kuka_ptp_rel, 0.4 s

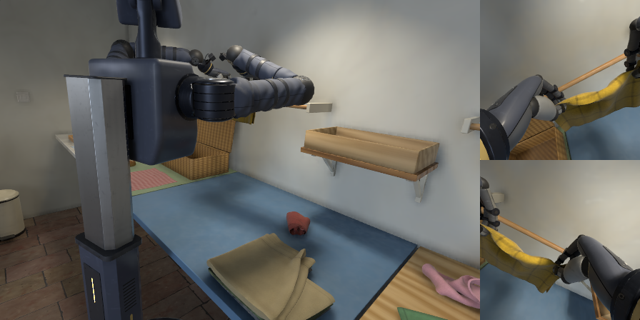R joints 95 23 -68 106 43 -102 86, 587 -41 519, 35 12 -93, 91 -27 31, 0, tips 15 36 124, 17 50 125, 6 45 63, -10 43 56, -21 42 51. L joints 129 43 -117 98 89 -36 48, 633 124 520, 23 -29 -93, -91 26 -31, 0, tips 16 -42 123, 22 -56 126, 4 -55 124, -13 -51 120, -27 -54 109. Torso joints 816. Base. Camera -486 -649 556, 82 50 -27, 53 -84 5

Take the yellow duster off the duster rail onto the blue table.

R: PTP_REL {A1 -5.95, A2 5.76, A3 -2.42, A4 6.65, A5 -1.96, A6 2.41, A7 2.86}
L: PTP_REL {A1 -2.57, A2 -2.72, A3 -4.38, A4 4.66, A5 -11.61, A6 3.57, A7 13.61}
